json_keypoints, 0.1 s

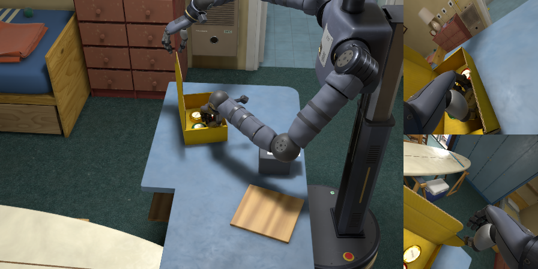R 663 -131 286, 7 1 -100, 98 16 7, 20, tips 15 29 124, 21 65 125, 4 64 125, -12 64 122, -28 66 109. L 507 10 25, 0 0 -100, -26 97 0, 53, tips 15 -12 125, 21 -79 126, 4 -80 126, -12 -73 122, -27 -76 109. Base. Camera 504 1546 1236, 3 -77 -63, -100 -2 -2
{"right": {"points": [654.2, -132.2, 405.9, 642.8, -134.1, 284.8, 682.3, -127.6, 287.6], "thumb": [14.7, 29.1, 124.1], "index": [21.1, 64.6, 125.2], "middle": [4.2, 64.0, 125.1], "ring": [-12.0, 64.4, 121.7], "little": [-27.9, 66.0, 109.5]}, "left": {"points": [506.6, 9.4, 144.7, 497.6, 44.7, 24.8, 516.2, -25.6, 24.7], "thumb": [15.1, -12.0, 124.7], "index": [21.4, -78.9, 125.7], "middle": [4.1, -80.5, 125.6], "ring": [-12.3, -73.5, 122.0], "little": [-27.2, -75.6, 109.0]}, "base": [0.0, 0.0, 0.000]}

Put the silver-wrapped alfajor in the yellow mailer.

{"right": {"points": [647.9, -96.6, 405.7, 643.4, -97.4, 285.1, 669.7, -93.1, 287.0], "thumb": [16.7, 44.1, 120.1], "index": [21.1, 56.6, 123.2], "middle": [4.2, 61.1, 124.1], "ring": [-12.0, 63.8, 121.7], "little": [-27.8, 65.5, 109.5]}, "left": {"points": [506.3, 9.5, 144.6, 496.7, 47.1, 24.6, 516.5, -27.8, 24.6], "thumb": [15.1, -9.0, 124.7], "index": [21.4, -82.9, 125.7], "middle": [4.1, -83.5, 125.6], "ring": [-12.3, -77.4, 122.0], "little": [-27.1, -79.6, 109.0]}, "base": [-0.1, 0.0, 0.000]}
